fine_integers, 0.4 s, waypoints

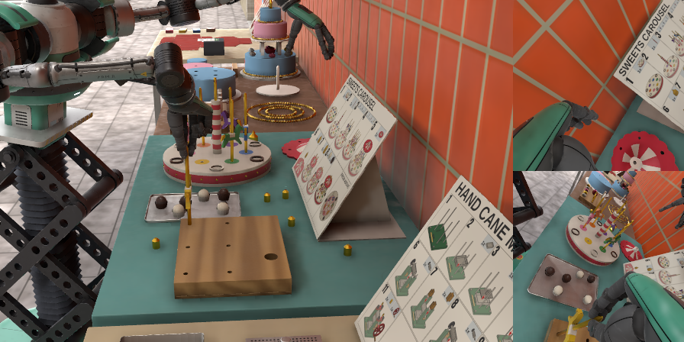R 483 -292 166, 0 0 -100, 0 100 0, 2, tips 15 39 123, 21 54 126, 7 57 125, -10 40 66, -22 39 59. L 656 297 260, -1 0 -100, -98 20 1, 96, tips 15 12 123, 21 -106 124, 4 -106 125, -13 -107 122, -28 -104 102. Base. Camera 858 -1389 573, -19 91 -37, 98 20 -1
48342,-29187,16595,33,31390,15,163,1517,3908,12324,2092,5449,12583,660,5694,12520,-974,4013,6577,-2154,3888,5947,65602,29736,26006,19848,-24309,-69,9600,1508,1199,12309,2110,-10566,12424,397,-10619,12530,-1254,-10690,12154,-2810,-10439,10221,0,0,0

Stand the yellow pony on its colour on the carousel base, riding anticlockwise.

48077,-28245,23979,1876,31343,19,0,1549,4232,12233,2065,5132,12489,654,5594,12477,-982,4026,6574,-2140,3899,5947,65598,29747,26017,19849,-24310,-66,9600,1504,1197,12309,2112,-10565,12424,397,-10619,12530,-1256,-10691,12154,-2811,-10439,10221,2,0,0
